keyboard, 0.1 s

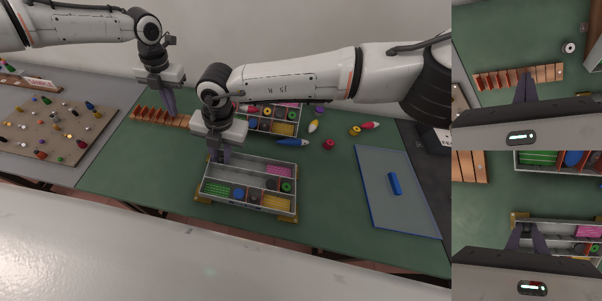R -16 465 273, 0 100 0, 95 0 -31, 27. L -180 442 449, 1 100 0, 98 -1 -21, 0. Base. Camera 484, 0 84 55, 100 0 0

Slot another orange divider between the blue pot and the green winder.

R> r7
